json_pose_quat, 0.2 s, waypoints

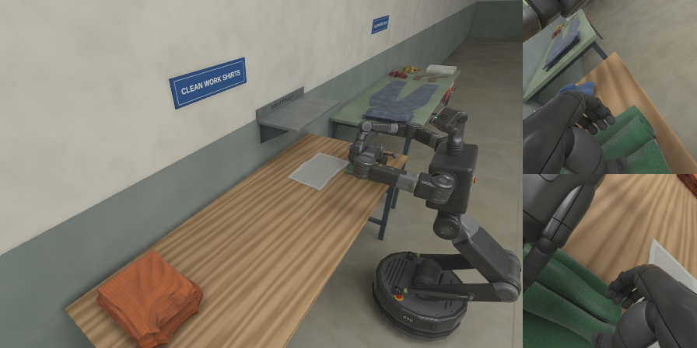R 542 -180 76, 0 -13 -99, 2 99 -13, 46, tips 15 16 124, 21 78 125, 4 77 125, -12 77 122, -28 79 109. L 391 -178 74, -1 -14 -99, 2 99 -14, 46, tips 15 -17 124, 21 -77 125, 4 -78 125, -13 -78 122, -27 -79 110. Base. Camera 27 1510 1045, 52 -67 -53, -81 -59 -5
{"right": {"position": [0.542, -0.180, 0.076], "rotation": [0.000, 0.009, 0.998, -0.067], "gripper": 0.046, "thumb": [0.015, 0.016, 0.124], "index": [0.021, 0.078, 0.125], "middle": [0.004, 0.077, 0.125], "ring": [-0.012, 0.077, 0.122], "little": [-0.028, 0.079, 0.109]}, "left": {"position": [0.391, -0.178, 0.074], "rotation": [0.002, -0.009, -0.998, 0.069], "gripper": 0.046, "thumb": [0.015, -0.017, 0.124], "index": [0.021, -0.077, 0.125], "middle": [0.004, -0.078, 0.125], "ring": [-0.013, -0.078, 0.122], "little": [-0.027, -0.079, 0.110]}, "base": [0.000, 0.000, 0.000]}

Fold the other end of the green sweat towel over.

{"right": {"position": [0.542, -0.180, 0.075], "rotation": [0.000, 0.009, 0.998, -0.068], "ring": [-0.013, 0.077, 0.122], "little": [-0.028, 0.080, 0.109]}, "left": {"rotation": [0.002, -0.010, -0.998, 0.070], "index": [0.021, -0.078, 0.125], "little": [-0.027, -0.080, 0.110]}}
